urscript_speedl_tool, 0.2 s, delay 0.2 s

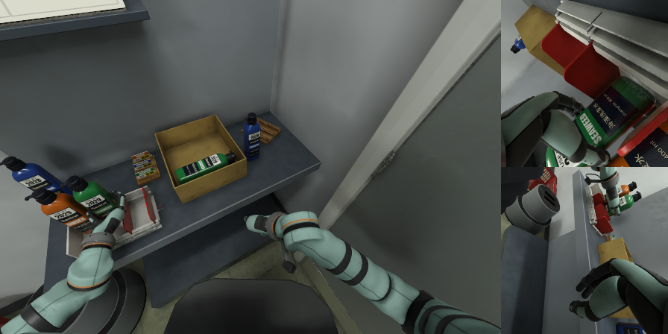R 21 560 215, 7 94 32, -95 -3 31, 15, tips 12 26 104, 18 53 105, 4 53 105. L -425 502 258, -78 7 62, -63 1 -78, 60, tips 14 -3 105, 18 -75 106, 4 -76 106. Base. Head 1 48. Camera 1420, 0 79 62, 100 0 0

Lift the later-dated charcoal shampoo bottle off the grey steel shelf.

speedl(in_tool([0.000, 0.000, 0.000, 0.00, 0.00, 0.00]), a=5) # right
rq_move(208) # right
set_thumb([0.000, 0.000, 0.000]) # right
set_index([0.000, 0.000, 0.000]) # right
set_middle([0.000, 0.000, 0.000]) # right
speedl(in_tool([-0.015, -0.003, -0.082, 0.00, 0.00, 0.00]), a=5) # left
rq_move(58) # left
set_thumb([0.000, 0.000, 0.000]) # left
set_index([0.001, -0.013, 0.000]) # left
set_middle([0.000, -0.011, 0.000]) # left
set_base([0.000, 0.000, 0.00])
set_head([0.00, 0.00])
